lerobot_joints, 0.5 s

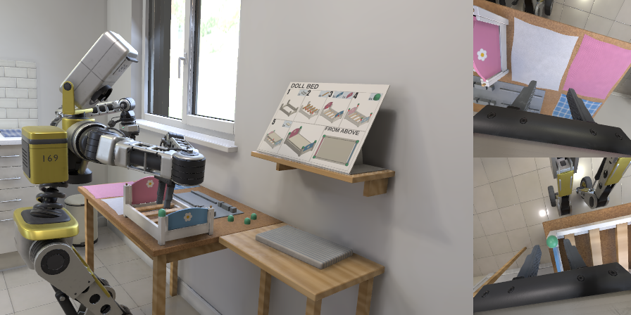R joints 78 65 -77 140 -82 98 -105, 255 -213 152, -17 0 -99, -1 100 0, 45. L joints 110 79 -91 124 -80 99 -133, 348 320 242, 9 0 -100, -1 100 0, 60. Torso joints 362. Base. Camera -316 -1362 547, 60 78 -18, 80 -60 6
{"right_j1.pos": 78.0, "right_j2.pos": 64.7, "right_j3.pos": -76.7, "right_j4.pos": 139.5, "right_j5.pos": -82.1, "right_j6.pos": 98.2, "right_j7.pos": -105.3, "right_grip.pos": 41, "left_j1.pos": 109.8, "left_j2.pos": 78.8, "left_j3.pos": -91.5, "left_j4.pos": 123.9, "left_j5.pos": -80.2, "left_j6.pos": 99.2, "left_j7.pos": -133.4, "left_grip.pos": 55, "t1.pos": 362.4, "forward.pos": 0.0, "left.pos": 0.0, "turn_left.pos": 0.0}

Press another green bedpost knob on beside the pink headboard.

{"right_j1.pos": 82.5, "right_j2.pos": 53.1, "right_j3.pos": -75.4, "right_j4.pos": 123.3, "right_j5.pos": -84.3, "right_j6.pos": 101.5, "right_j7.pos": -112.7, "right_grip.pos": 41, "left_j1.pos": 109.4, "left_j2.pos": 79.0, "left_j3.pos": -91.8, "left_j4.pos": 124.2, "left_j5.pos": -80.7, "left_j6.pos": 98.6, "left_j7.pos": -133.5, "left_grip.pos": 55, "t1.pos": 366.3, "forward.pos": 0.2, "left.pos": 0.0, "turn_left.pos": 0.0}
